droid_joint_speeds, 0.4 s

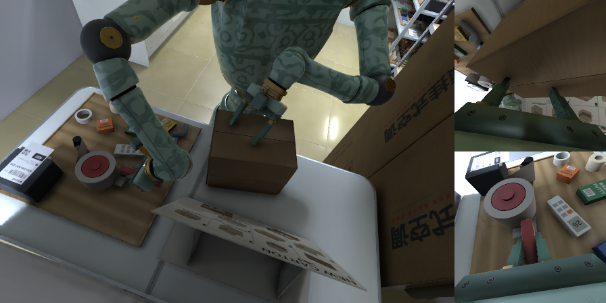R joints 91 50 -130 86 -141 105 133, 390 -486 63, -35 -61 -72, -87 50 0, 22. L joints 67 4 -83 113 63 -94 73, 373 -154 204, 33 -52 -79, 84 54 0, 80. Torso joints 291. Base. Camera 771 -352 723, -53 21 -82, 20 97 12

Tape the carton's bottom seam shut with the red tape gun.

[0.75, 0.20, -0.13, 0.55, 0.22, 0.46, -0.85, 0.99, 0.01, 0.00, 0.00, 0.01, 0.01, -0.02, 0.01, 0.27, -0.004, 0.000, 0.000, 0.000]
